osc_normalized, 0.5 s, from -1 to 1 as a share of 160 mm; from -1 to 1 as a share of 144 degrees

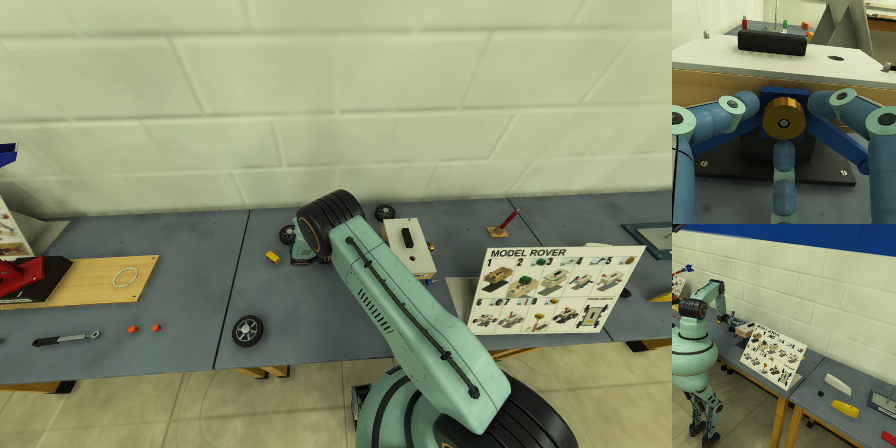R 435 38 128, -1 -100 0, -91 1 -41, 41, tips 0 -29 146, 25 14 147, -25 14 146. Base. Camera 43 205 767, 62 -4 -78, -7 -100 0

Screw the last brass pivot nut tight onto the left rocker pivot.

[0.000, 0.000, 0.000, 0.001, 0.435, 0.003, 0.42, 0.000, 0.000, 0.000, 0.000, 0.000, 0.000, 0.000, 0.000, 0.000, 0.000, 0.000, 0.000]
